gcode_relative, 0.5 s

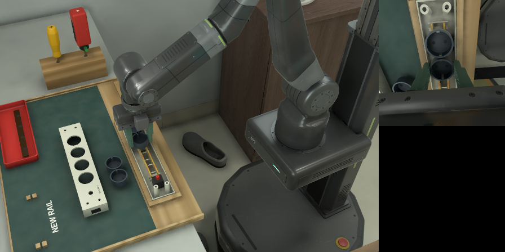R 537 -80 45, 0 0 -100, -100 8 0, 41. Camera 789 701 910, -32 -63 -71, -89 45 0

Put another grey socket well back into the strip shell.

G91 G1 X0.4 Y0.0 Z0.2 A0.0 B0.0 C0.0 S54.1
